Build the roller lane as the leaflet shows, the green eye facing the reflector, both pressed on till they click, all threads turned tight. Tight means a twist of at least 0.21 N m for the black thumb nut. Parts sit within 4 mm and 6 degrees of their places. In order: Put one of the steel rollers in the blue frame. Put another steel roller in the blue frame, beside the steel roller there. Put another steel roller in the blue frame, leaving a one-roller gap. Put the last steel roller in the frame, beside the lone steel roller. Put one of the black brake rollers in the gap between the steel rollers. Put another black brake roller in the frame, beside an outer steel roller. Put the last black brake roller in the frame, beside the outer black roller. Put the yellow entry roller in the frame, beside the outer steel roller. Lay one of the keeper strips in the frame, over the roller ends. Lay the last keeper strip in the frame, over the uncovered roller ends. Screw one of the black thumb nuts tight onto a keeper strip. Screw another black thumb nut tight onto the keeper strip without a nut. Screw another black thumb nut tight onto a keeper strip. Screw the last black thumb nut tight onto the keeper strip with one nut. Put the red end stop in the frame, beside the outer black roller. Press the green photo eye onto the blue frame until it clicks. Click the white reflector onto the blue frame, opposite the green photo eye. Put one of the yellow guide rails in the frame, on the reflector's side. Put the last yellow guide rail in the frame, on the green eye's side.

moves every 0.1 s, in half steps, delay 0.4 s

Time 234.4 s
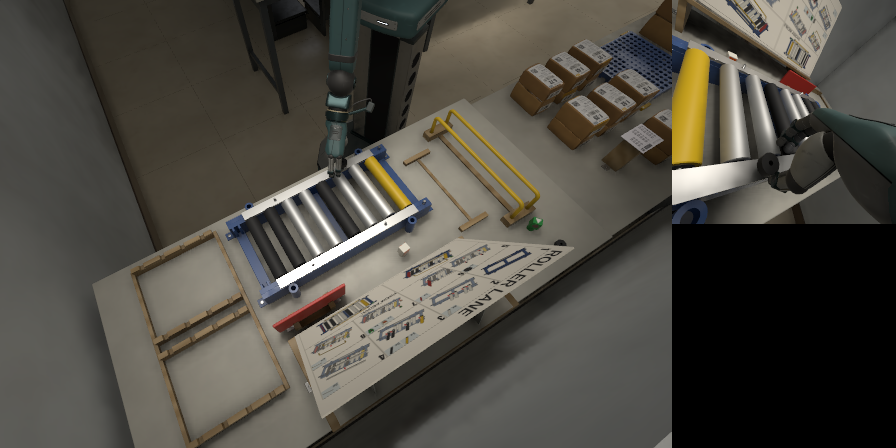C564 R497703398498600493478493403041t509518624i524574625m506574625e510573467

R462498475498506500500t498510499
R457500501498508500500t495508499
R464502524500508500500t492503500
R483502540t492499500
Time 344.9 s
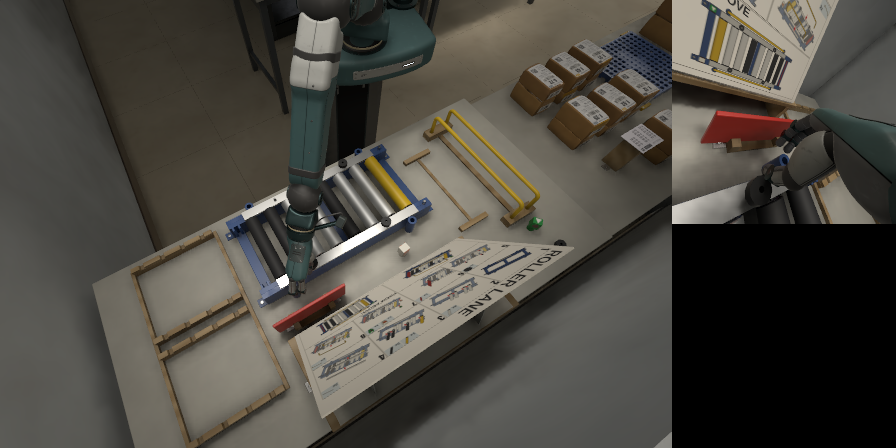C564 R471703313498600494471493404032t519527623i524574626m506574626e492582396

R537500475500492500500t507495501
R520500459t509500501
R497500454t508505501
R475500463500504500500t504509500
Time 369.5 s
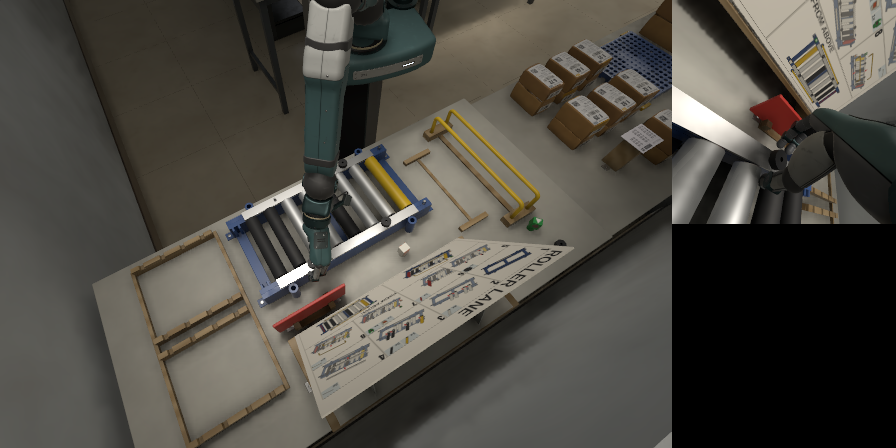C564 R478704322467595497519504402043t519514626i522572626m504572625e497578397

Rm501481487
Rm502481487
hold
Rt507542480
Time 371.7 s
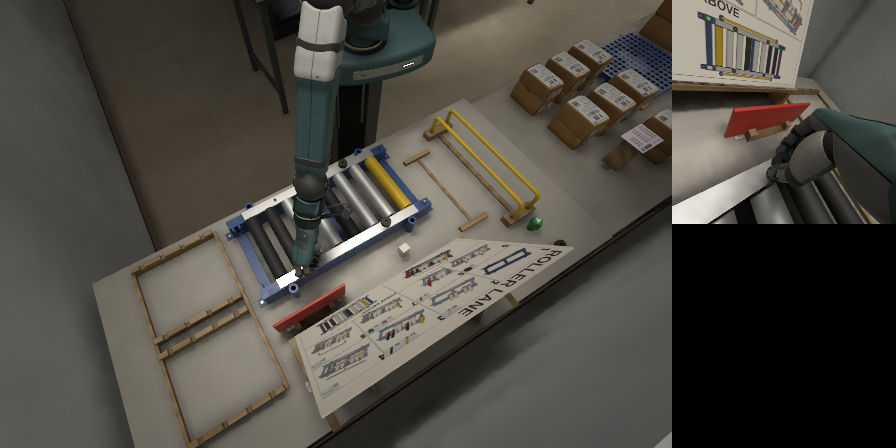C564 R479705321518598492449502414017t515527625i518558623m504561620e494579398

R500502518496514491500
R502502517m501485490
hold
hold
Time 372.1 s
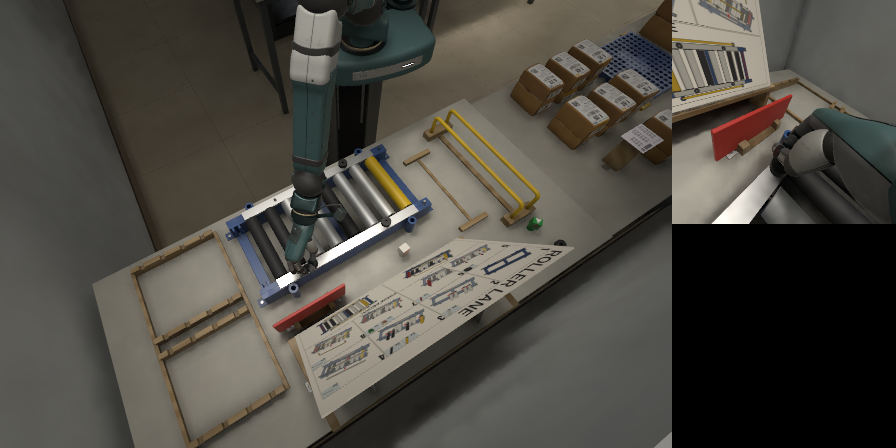C564 R477705320529592474430502429000t527558614i518555622m504555619e492580398

Rt491473511i498511499m500515502
Rt491464511m501513500
Rt491464510i498511499m503513500
R503502514t488464509i498513499m501516501
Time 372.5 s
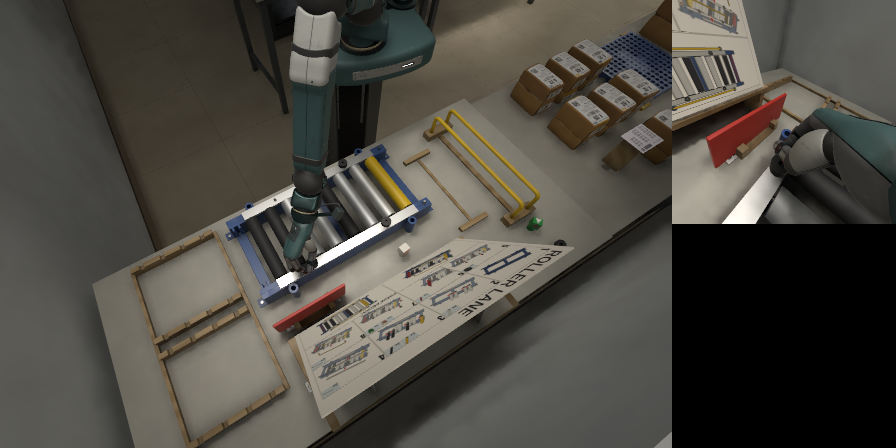C564 R477705320530591472427503431000t528559613i518555622m504554618e492580398

R504502518502500499500t485465507i498511500m500511502
Rt482465506i498507500m499505501
Rt479465506i499502501m499499501
Rt478465505
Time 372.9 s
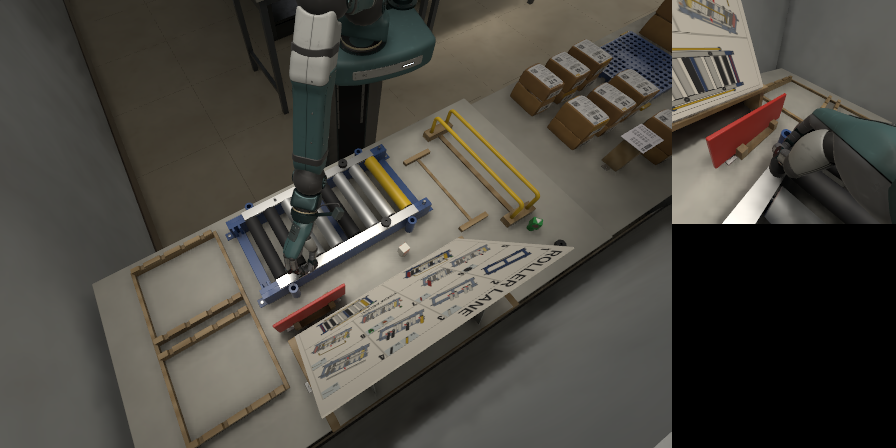C564 R476704320530591472427503432000t526552615i516566620m505569618e492580398

Rt476464506
Rt474460507
R508504530t475460507
Rt476459507
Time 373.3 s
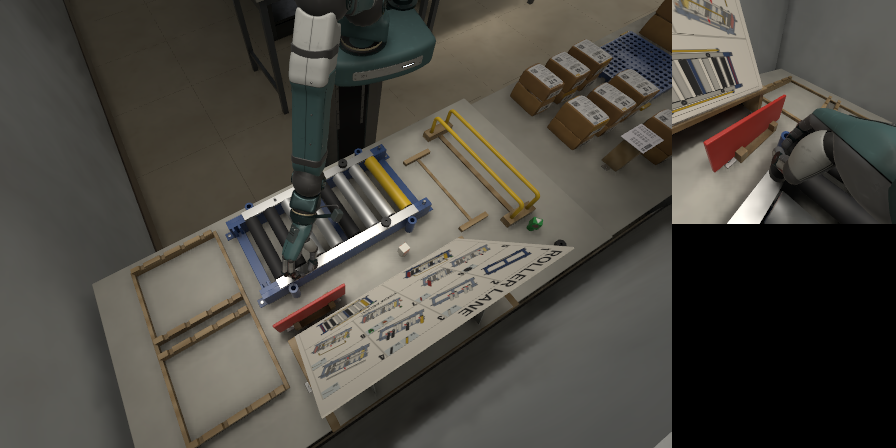C564 R476704318530591471427503432012t523548614i515574621m503577620e492580398

R510502533t486465509i504502503m503500505
R510480533t494472509i509503504
R509446531i508505504m503502503
R510402529t492466507i504500501m501499500
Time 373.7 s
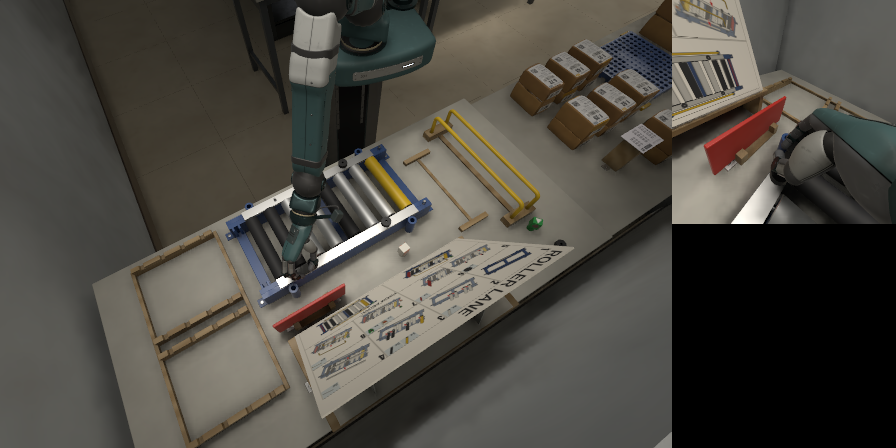C564 R476704318530591471427502432015t521546615i515574621m503577621e492580398

R505380506t497485502
R509374496503498501500t499497500i500498500
R524374499501494502500t500502500m500499500
R562394507502484504500
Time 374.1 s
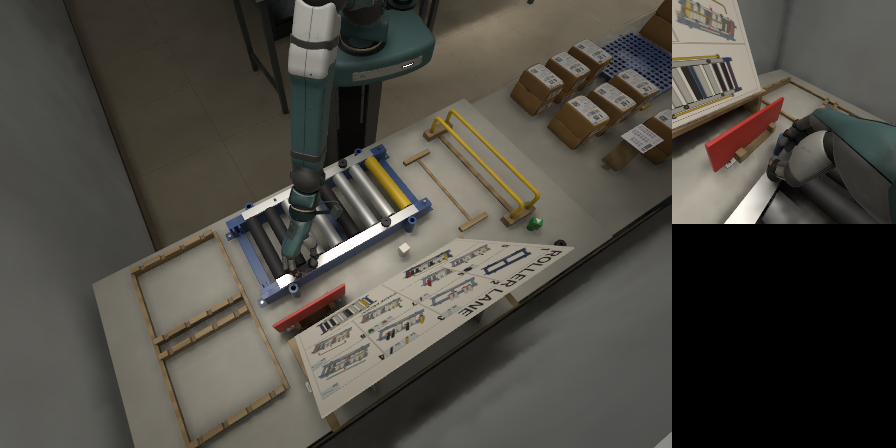C564 R477696322530591472427503432040t516523624i523578625m506578626e494571403

R597424507504474507500
R622460507504466509500
R633484508504464509500
R639498511504462509500
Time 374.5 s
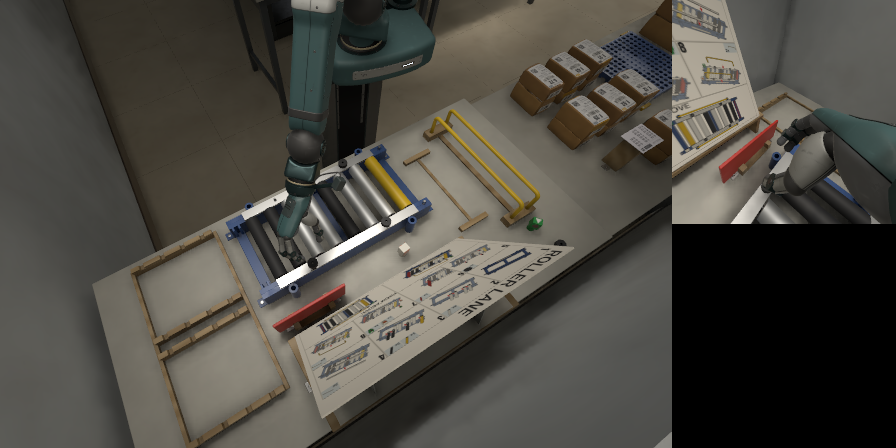C564 R480671322530591473429503430045t515516624i523576625m506577625e500557417

R641500510503462510500
R641502510502460508500
R644500511502460508500
R644500511502460508500
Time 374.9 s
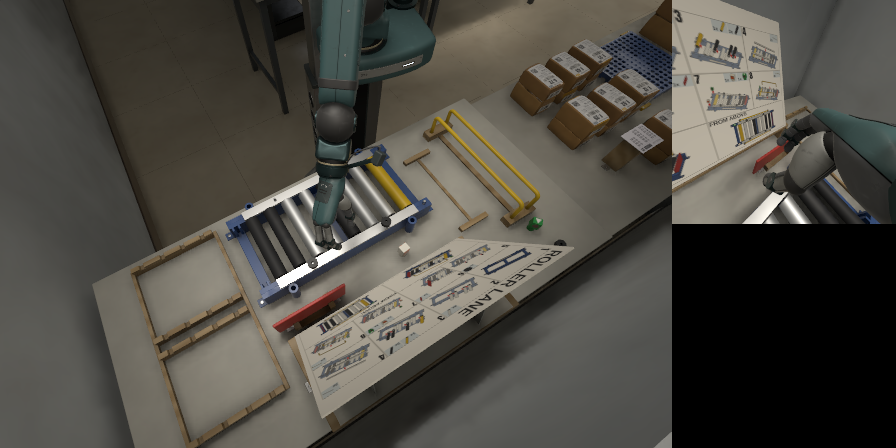C564 R505663325530594483448501415044t515517624i523576625m506576625e509552422

R644500511500460509500
R644500511500460509500
R644500511500460509500
R643500514500462509500
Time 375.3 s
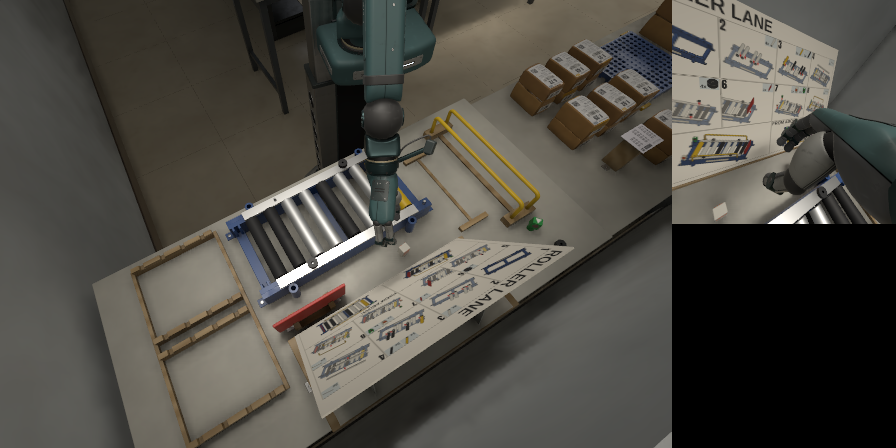C564 R532663327527596492474500404044t515517624i523576625m506576625e518552422

R643500514497462508500
R643500514497462508500
R643500514497464508500
R644502516497464508500
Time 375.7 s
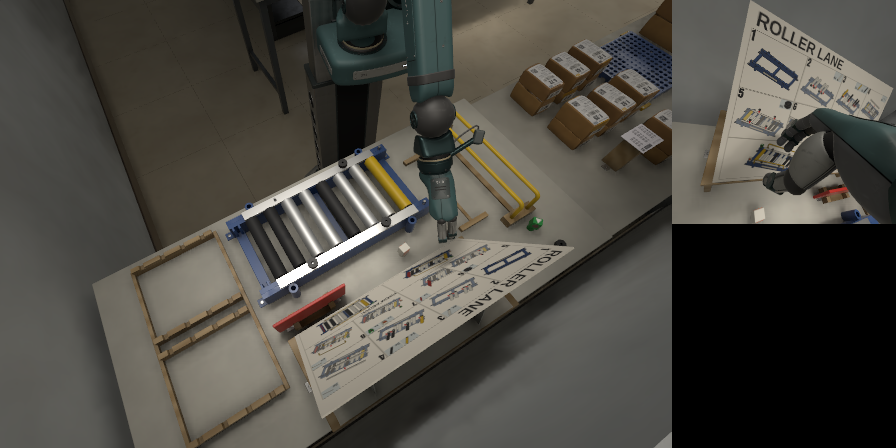C564 R560663330521598499502499400044t515517624i523576625m506576625e528554421

R644502516497464508500
R643500514497466508500
R641500515496468506500
R639500516495468507500
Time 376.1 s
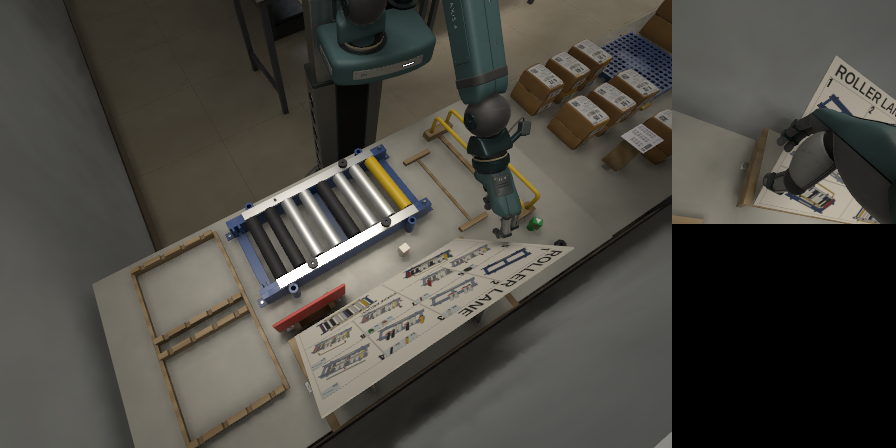C564 R588663333514599503528499404044t515517624i523576625m506576625e539558419

R639502516495468507500
R638508517495470507500
R631522516496472504500
R606552512496478504500
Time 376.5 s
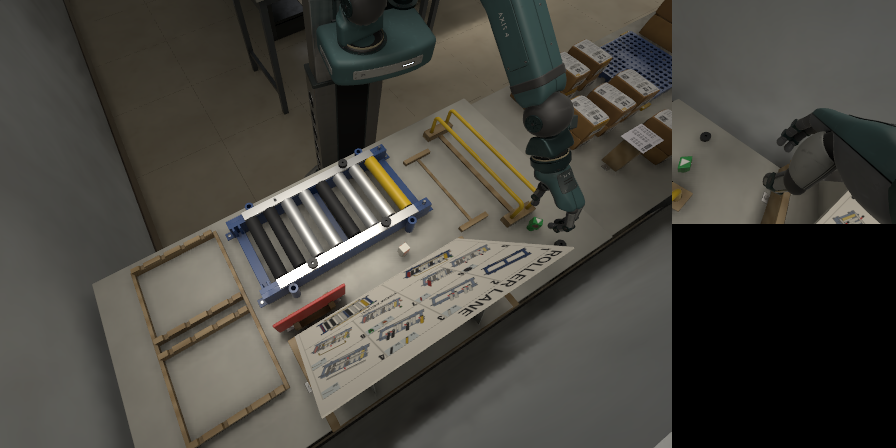C564 R617663335507600503551499414044t515517624i523576625m506576625e552567417

R579584510496484502500
R545606505498492501500
R519614502
R504616500499500498500
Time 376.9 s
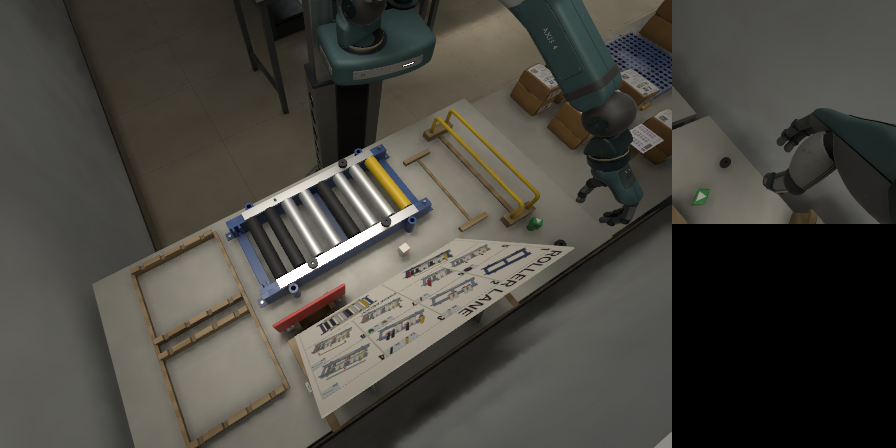C564 R644666338501600501568500427044t515517624i523576625m506576625e565582414

R500614500
R498602501
R500584500
R500556500
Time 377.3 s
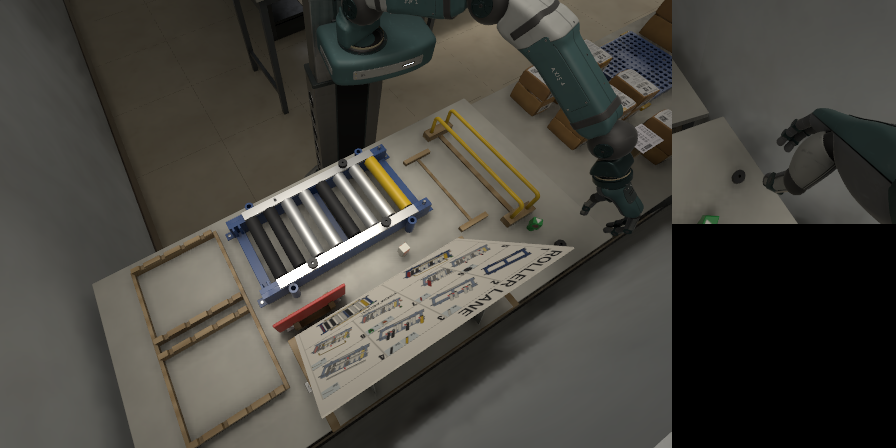C564 R652687339499600500572501431044t515517624i523576625m506576625e572598411

R500534500
R498514501
R498506501
hold
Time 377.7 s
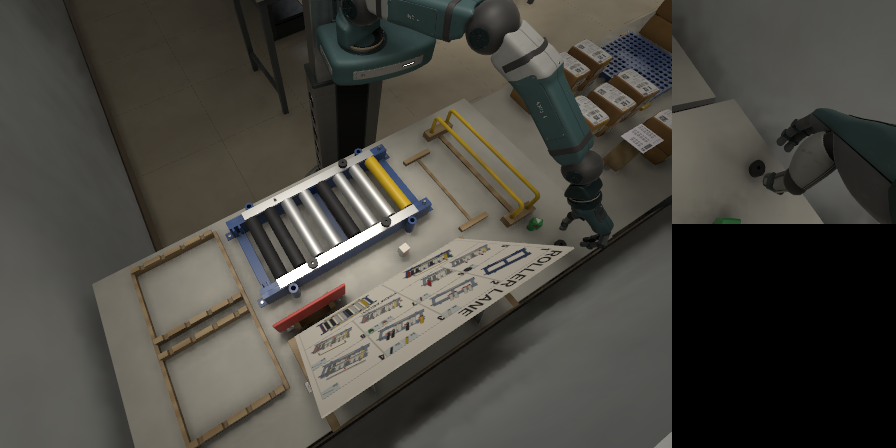C564 R652707339500600500572500431044t515517624i523576625m506576625e574610409

hold
R501514497
R502530495
R502540495
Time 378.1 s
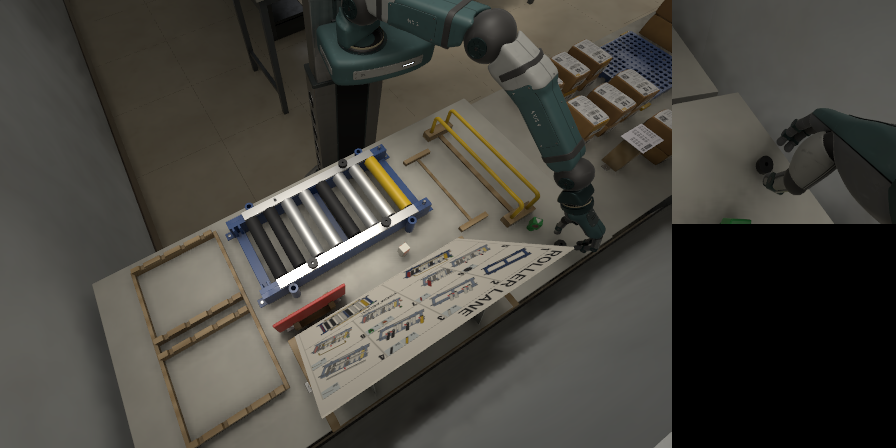C564 R652710339500600500572500431044t515517624i523576625m506576625e574611409

R501540497
R500532500
R500522500
R500512500
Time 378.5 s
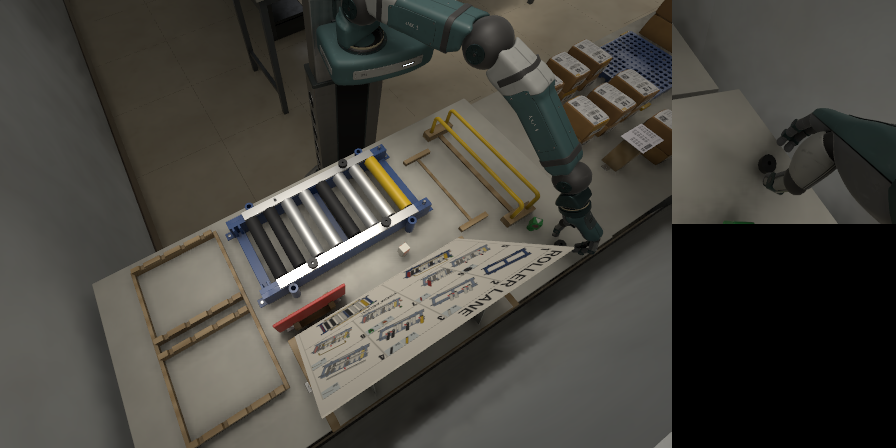C564 R652715338500600500572500431044t515517624i523576625m506576625e575617408

hold
hold
hold
Rt500505500i500495500m500495500
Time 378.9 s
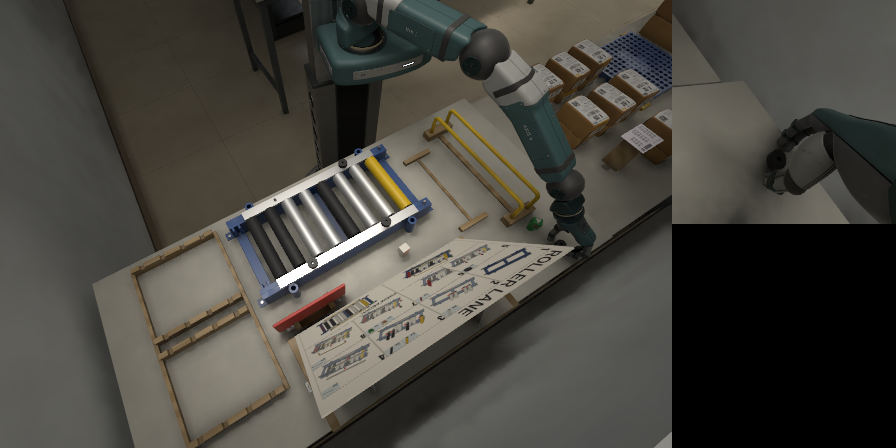C564 R652721338500600500572500431044t515517624i523576625m506576625e575622408

hold
Rt500505500i500495500m500495500
Rt500504500i500495500m500495500
Rt500504500i500495500m500495500
Rt500504500i500495500m500495500
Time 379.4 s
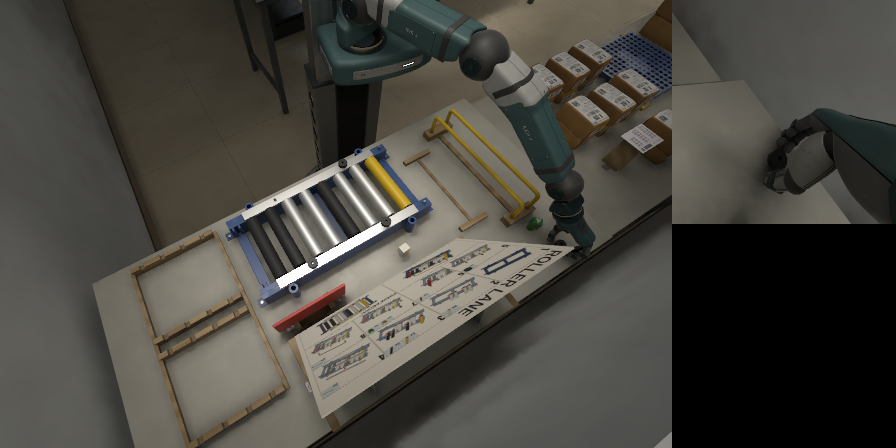C564 R652721338500600500572500431037t515520624i523572625m506573625e575622408

Rt500504500i500495500m500495500
Rt500505500i500495500m500495500
Rt500502500i500497500m500495500
Ri500499500m500499500
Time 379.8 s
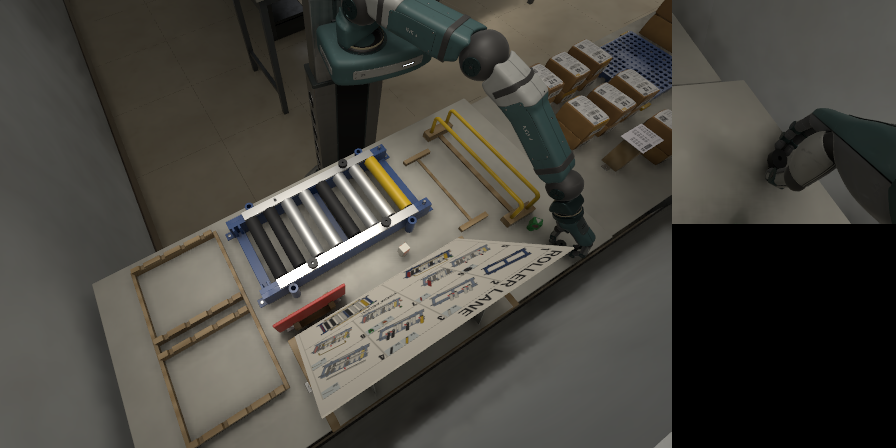C564 R652721338500600500572500431027t515525624i523566625m506567625e575622408

Rt501509498i500496499m500497499
Rt502517495i499492497m500494497
Rt502521494i499490497m500491496
Ri498490497
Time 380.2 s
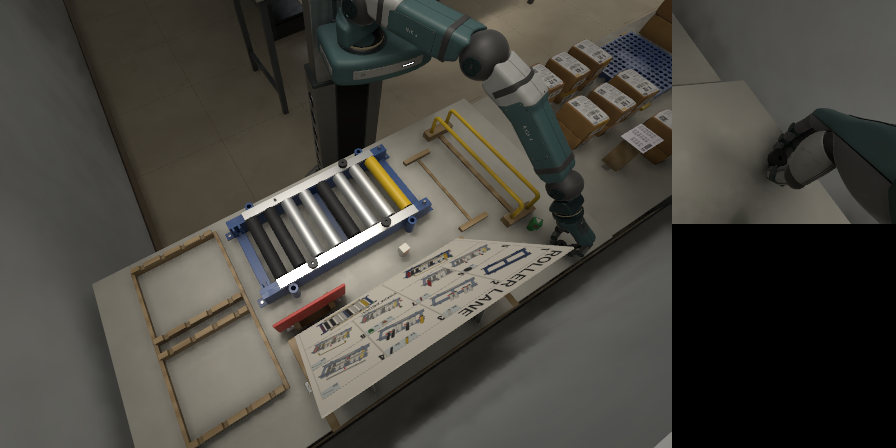C564 R652720338500600500572500431023t515526625i524564626m506563626e575621408

Rt502520494i498489497m499491496
Rt501517495i498490497m499492497
Rt501514496i499491497m500494497
hold
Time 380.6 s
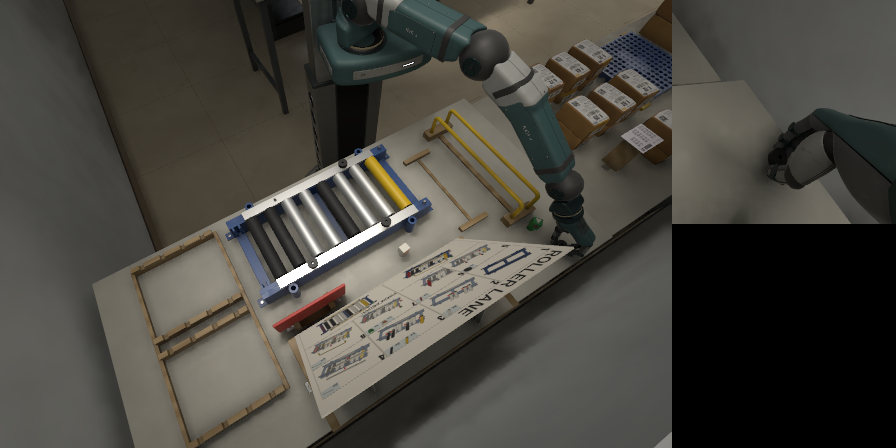C564 R652721338500600500572500431020t515528624i524563626m507562625e575622408

Rm500494498
R500490500i498492498
R500474500
R487456502
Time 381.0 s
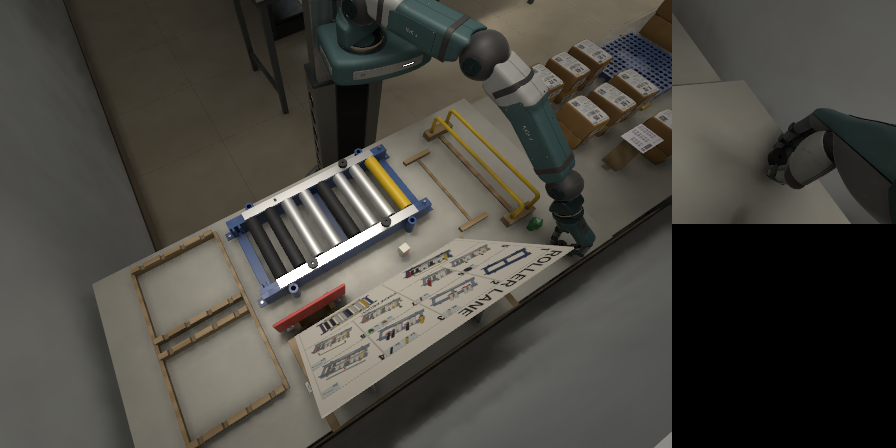C564 R652721338500600500572500431020t515528624i524563625m507562625e575622408

R466442503500502500500
R437444509500506500500
R409458514500510500500t501515496i499491497m499493497
R393470518501510502500t502517495i499490497m499492497
